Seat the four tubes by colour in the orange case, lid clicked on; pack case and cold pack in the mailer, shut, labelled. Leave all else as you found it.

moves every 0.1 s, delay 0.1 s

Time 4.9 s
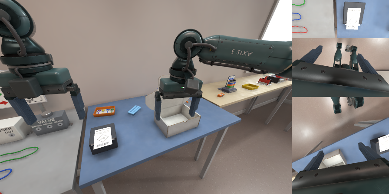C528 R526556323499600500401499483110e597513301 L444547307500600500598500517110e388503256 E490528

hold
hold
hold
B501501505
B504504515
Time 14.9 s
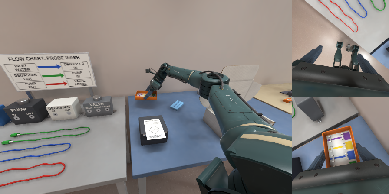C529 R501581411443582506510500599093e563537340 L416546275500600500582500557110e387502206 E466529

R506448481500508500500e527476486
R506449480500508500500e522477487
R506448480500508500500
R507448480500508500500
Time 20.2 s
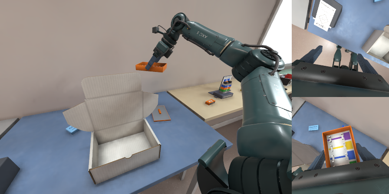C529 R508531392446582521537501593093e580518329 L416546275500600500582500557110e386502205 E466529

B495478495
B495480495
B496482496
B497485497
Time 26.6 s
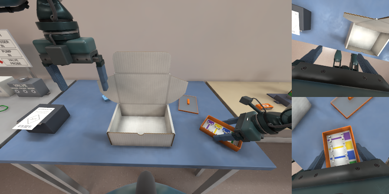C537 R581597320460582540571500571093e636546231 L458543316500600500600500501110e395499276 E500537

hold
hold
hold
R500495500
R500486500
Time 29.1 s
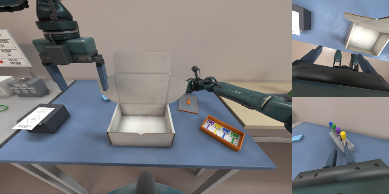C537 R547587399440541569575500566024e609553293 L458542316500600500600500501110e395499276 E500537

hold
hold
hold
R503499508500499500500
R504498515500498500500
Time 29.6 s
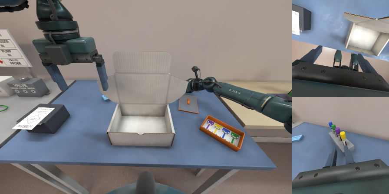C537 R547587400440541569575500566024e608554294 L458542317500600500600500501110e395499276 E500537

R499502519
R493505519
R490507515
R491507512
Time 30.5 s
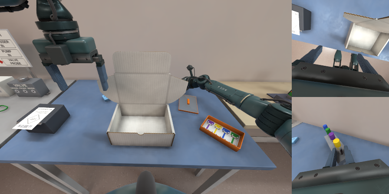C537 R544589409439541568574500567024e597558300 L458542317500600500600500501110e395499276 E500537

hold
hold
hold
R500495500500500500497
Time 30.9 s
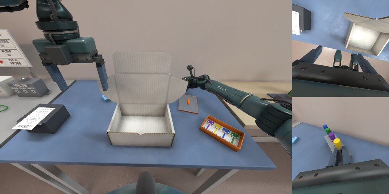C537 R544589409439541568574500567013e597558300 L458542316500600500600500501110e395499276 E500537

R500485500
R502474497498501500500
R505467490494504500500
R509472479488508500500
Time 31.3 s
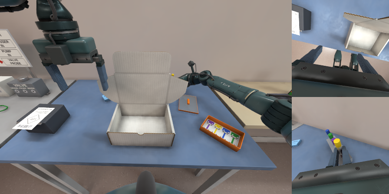C537 R545580408440543568576503565012e601550299 L458542316500600500600500501110e395499276 E500537

R514487467481512500500
R518500459476516500500e522448481
R521505454472519501500e517451480
R522506451471520501500
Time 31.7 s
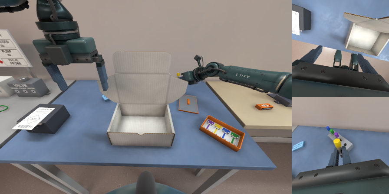C537 R551577394452560564586517548012e609535294 L458543316500600500600500501110e395499276 E500537

R522507449470520500500
R521507449471520500500
R520506450471520500500
R520505448470519500500
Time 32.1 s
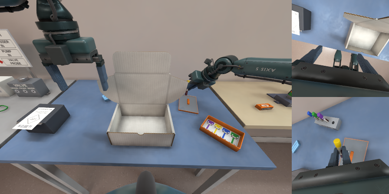C537 R560580373467582546594531511012e615521285 L458542317500600500600500501110e395499276 E500537

R520504447470519501500
R519504447470520501500
R519503448471520500500
R518502447470519500500e510505488
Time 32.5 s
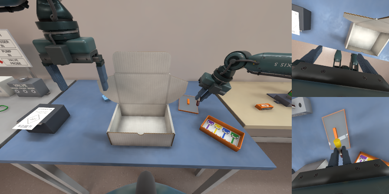C537 R568581352475595517591529471012e618518279 L458542317500600500600500501110e395499276 E500537

R518502446470519501500e512511488
R517504448471518501500e512513488
R514508454474517501500
R511513462479514500500
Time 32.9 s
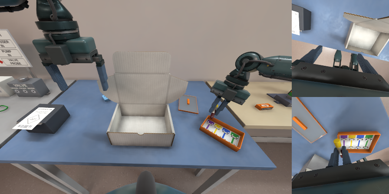C537 R576583330474595485578511439012e623521273 L458542317500600500600500501110e395499276 E500537

R507516476486508500500e507516495
R504516488492504501500
R501510496
hold
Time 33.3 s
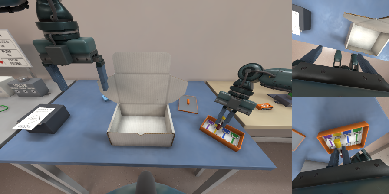C537 R578590321471591471571500429012e627527270 L458543316500600500600500501110e394499276 E500537

hold
hold
hold
R500509501
R500517501
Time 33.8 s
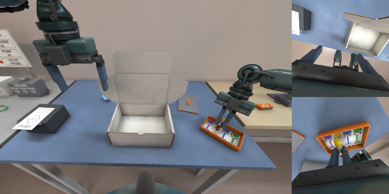C537 R578590321471591471571500430012e627527270 L458543316500600500600500501110e395499276 E500537

R501520500
R500516500500500500506
R500510500
hold
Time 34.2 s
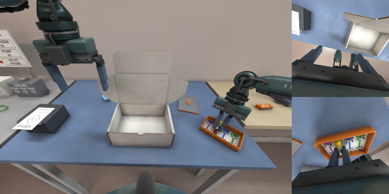C537 R578597321471591471571500430015e626529272 L458543316500600500600500501110e395499276 E500537

hold
hold
hold
R500490500
R499481502502499500500
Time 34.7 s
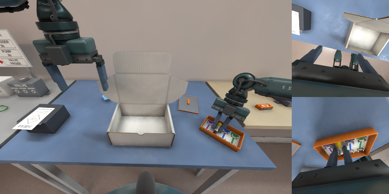C537 R578598321471591471571500430018e626530272 L458543316500600500600500501110e395499276 E500537

R497480513508495502500
R494485526515491504500
R490492539522487506500
R488497545527484507503e497499505
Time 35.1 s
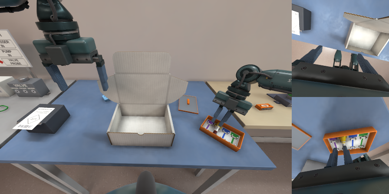C537 R577590327470593479575509435018e626528271 L458543317500600500600500501110e395499276 E500537

R487500548529483507500
R486499549530483506500
R484498551530482504500
R483496552530481502500
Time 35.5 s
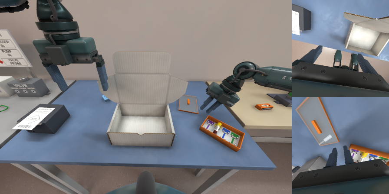C537 R572590346463593509586537464021e625529274 L458543316500600500600500501110e395499276 E500537

R482495551529480501500
R481494550528480500500
R480493550528480499500
R478493550528480499503e483511522
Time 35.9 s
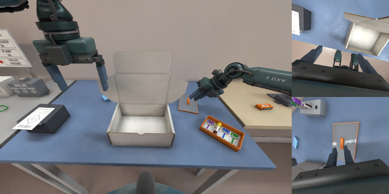C537 R563587370455581536589544513021e619534283 L458543316500600500600500501110e395499276 E500537

R476494549530481499500
R475495547531484499500
R475497544532487498500
R473498543533489498500
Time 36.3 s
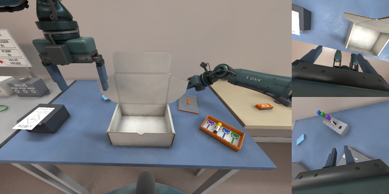C537 R555584387446566552582531547024e613539290 L458542316500600500600500501110e395499276 E500537

R470502543530490498500
R470506541525492498500
R473511534515496498500
R479513525
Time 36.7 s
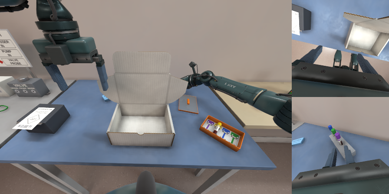C537 R543585405438543566574504567024e602553298 L458542316500600500600500501110e395499276 E500537

R485509517
R490507511
R496504505
hold
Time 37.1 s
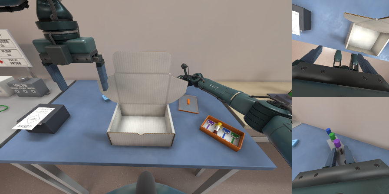C537 R536589413438541567574500568024e590558304 L458542316500600500600500501110e395499276 E500537

hold
R500500500500500500486
hold
hold
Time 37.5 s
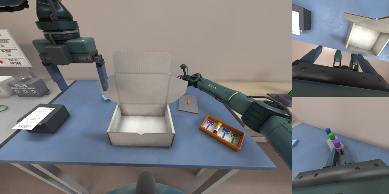C537 R536589413438541567574500568014e589558304 L458542316500600500600500501110e395499276 E500537

hold
R500498500
R500490500
R500480499500501500497
R503471493496503500500
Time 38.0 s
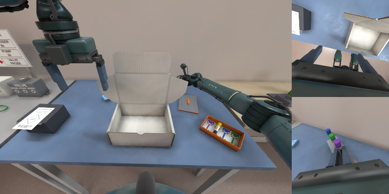C537 R536588413438541567574500568012e590557304 L458542316500600500600500501110e395499276 E500537

R507467485491506500500
R513478474484510500500
R516494465479514500500
R520504459475517501500
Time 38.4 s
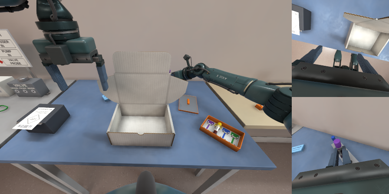C537 R538576407444549567579507561012e598543302 L458542317500600500600500501110e395499276 E500537

R522507455472519501500e517455481
R524508452471520500500e513461482
R524507450471520500500e512470482
R523507449470520500500e510478484
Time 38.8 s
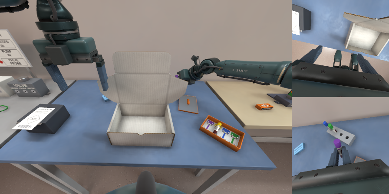C537 R547578389460572557591526532012e606525294 L458543317500600500600500501110e395499276 E500537

R522506449470520501500e508482486
R521505449471519501500
R521504448470519500500
R520503449470519500500e510499489
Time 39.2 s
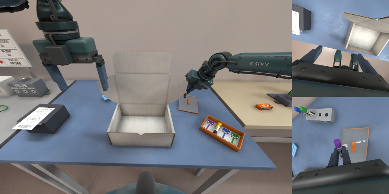C537 R557581368472590533594532492012e611517287 L458543316500600500600500501110e395499276 E500537

R520503449471519500500e512505489
R519503448471519501500
R519502448471519501500
R517505451472518501500e513511489
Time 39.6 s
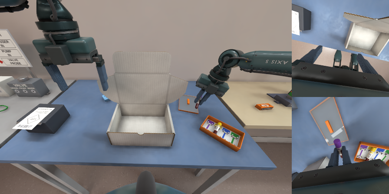C537 R566582346476597501586522454012e616517282 L458542317500600500600500501110e395499276 E500537

R515510457475516500500e512515491
R511515469481512500500
R506517482489507500500
R502514492495503501500
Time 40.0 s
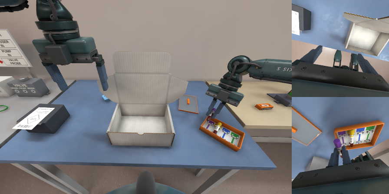C537 R572586329472593475573503431012e621522277 L458542317500600500600500501110e395499276 E500537

R501507497
hold
hold
hold
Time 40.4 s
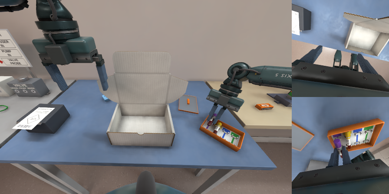C537 R573590327471591471571500429012e622524277 L458542317500600500600500501110e395499276 E500537

hold
R500501500
R501508501
R501515501e501511503
R501518501e501512503
R501516500500500500506e501509502
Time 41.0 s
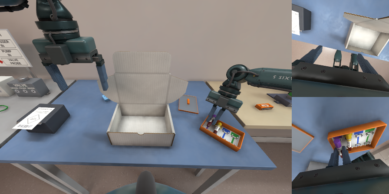C537 R573593327471591471571500429012e622526278 L458542316500600500600500501110e395499276 E500537

hold
R500503500
hold
hold
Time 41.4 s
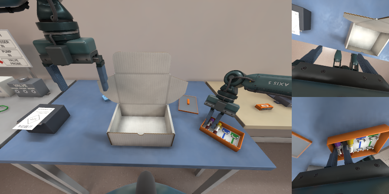C537 R573598327471591471571500429018e622528278 L458543316500600500600500501110e395499276 E500537

hold
R500490500
R499481502501499500500
R497480512507494501500
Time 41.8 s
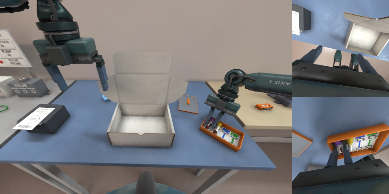C537 R573594327471591472571501430018e622527278 L458543316500600500600500501110e395499276 E500537

R494485524515489502500
R491493535522484503500
R489499540526482504503
R487501544527481505500
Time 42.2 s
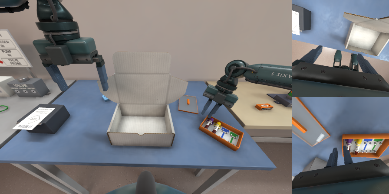C537 R570590338472595489582518445019e621526279 L458543317500600500600500501110e395499276 E500537

R487501546528481505500
R486500548528480504500e494505509
R485498551528480504500
R483496554528480503500
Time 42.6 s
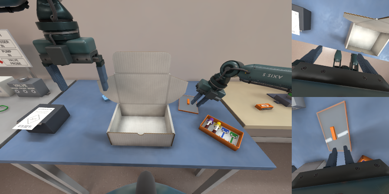C537 R565590358465592517591538482021e619528282 L458542317500600500600500501110e395499276 E500537

R482496556528480503500
R480495556528480503500
R478494556529480502503
R474493552530482501500
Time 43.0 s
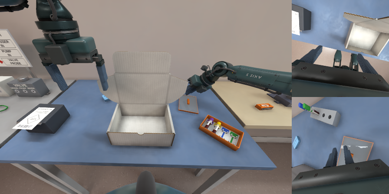C537 R557588381453579540588540525023e614534289 L458542317500600500600500501110e395499276 E500537

R471494547531485501500
R468494542532487500500
R466495538532489499500
R463498537530491498500
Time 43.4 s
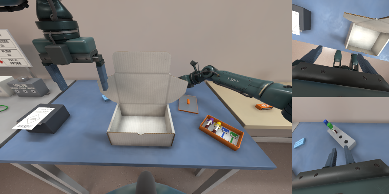C537 R544585400442557559579520558024e605545297 L458542316500600500600500501110e395499276 E500537

R463503536525493498500
R469509531514496498500
R478512524505499499500
R485509517
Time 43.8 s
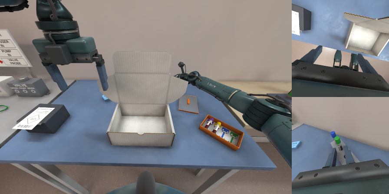C537 R531587413439541567574500568024e590557304 L458542316500600500600500501110e395499276 E500537

R490507510
R495504505
hold
hold
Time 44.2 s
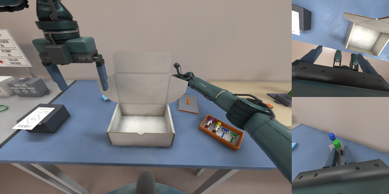C537 R527589417439541567574500567024e579559307 L458542316500600500600500501110e395499276 E500537

hold
R500500500500500500486
hold
hold
hold
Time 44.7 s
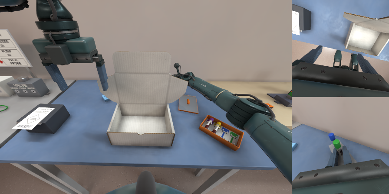C537 R527589417439541567574500567013e579559307 L458542316500600500600500501110e395499276 E500537

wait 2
R500495500500500500497
R500487500
R502476497499501500500
R506467491496503500500
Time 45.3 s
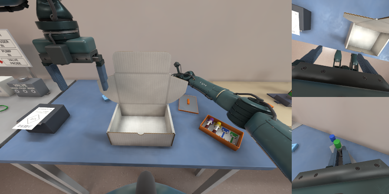C537 R527587417439541567574500567012e580558308 L458542316500600500600500501110e395499276 E500537

R513469480491506500500
R520485468484510500500e541455486
R526499459480513501500e540453481
R530504453477516501500
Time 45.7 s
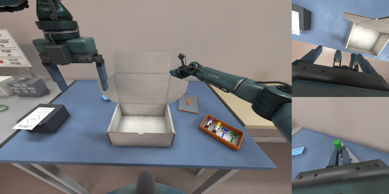C537 R532576409444549567579508560012e593544304 L458543316500600500600500501110e395499276 E500537

R533507448475517501500
R535506446474518500500
R535507444473518500500
R533505445473517500500
